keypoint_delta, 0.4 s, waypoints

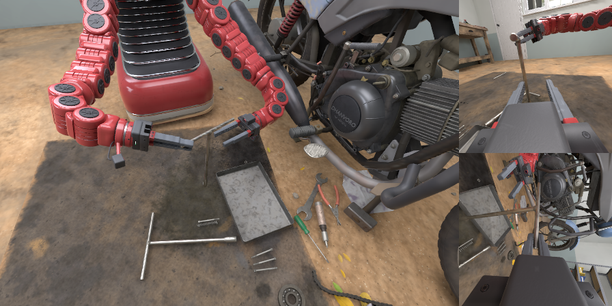R -92 444 395, 95 30 5, 30 -94 -18, 9. L -3 548 523, -81 1 -59, -59 0 81, 45. Camera 794, 3 77 64, 100 -4 0

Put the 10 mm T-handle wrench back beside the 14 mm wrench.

R565499458489477390476494388 L500500500
